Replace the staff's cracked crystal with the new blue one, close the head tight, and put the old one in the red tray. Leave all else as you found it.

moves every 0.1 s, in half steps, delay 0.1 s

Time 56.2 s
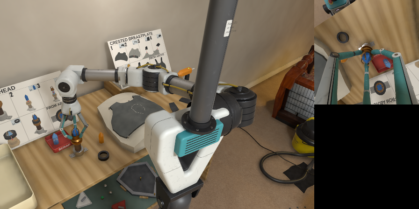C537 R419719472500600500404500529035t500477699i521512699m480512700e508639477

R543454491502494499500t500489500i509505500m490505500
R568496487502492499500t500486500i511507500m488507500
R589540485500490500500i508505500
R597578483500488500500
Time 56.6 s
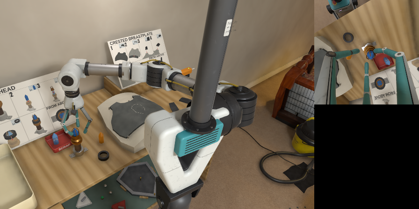C537 R425711472500600500404500526057t500465699i530517699m470517700e514637482

R597596483499486498500
R590604482499486498500
R582604484499488498500
R565590486499490498500
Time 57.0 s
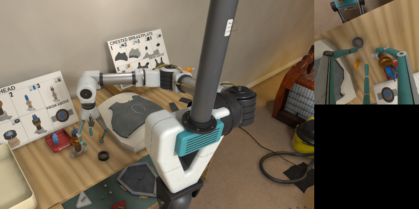C537 R441726469500600501402500519066t500461699i534520699m466520700e528646489

R548568488500492500500
R528542492500494500500
R513522495
hold
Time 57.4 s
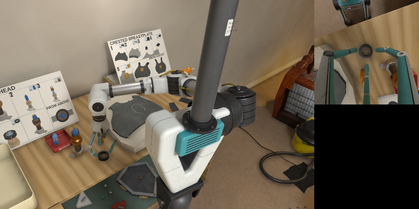C537 R450739468499600500401499514066t500461699i534520699m466520700e535652490

hold
hold
hold
R500514496e502516495
R500530496
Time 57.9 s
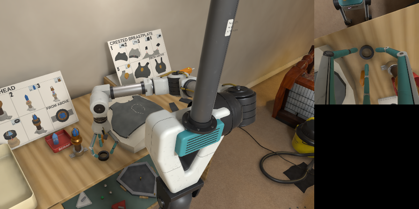C537 R451740468500600500401500513066t500461699i534520699m466520700e536653490

R500542496499500498500
R501538497t500502500i498498500m502498500
R501526497t500504500i496497500m504497500
Rt500504500m504497500
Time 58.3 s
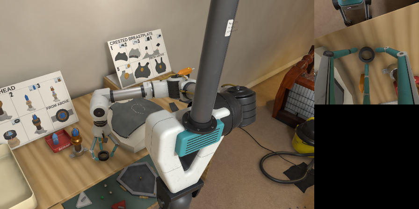C537 R451746467500600500401500514065t500461699i533519699m466520700e536656489

R499502498t500504500i496498500m505498500
Rt500504500i496498500m505498500
Rt500504500i496498500m505497500
Rt500504500i500501500m500500499
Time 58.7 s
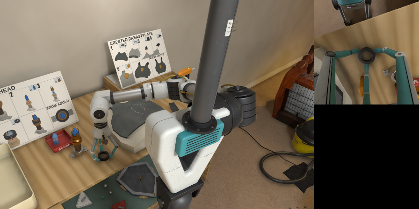C537 R451748467500600500401500513054t500467699i529516700m471517700e536657488

Rt500504499i494497498m507496498
Rt500509498i486492497m514492497
R499480498t500513497i481488495m520489495
R496448497500504500500i481490495
R490410498500508500500m518490495
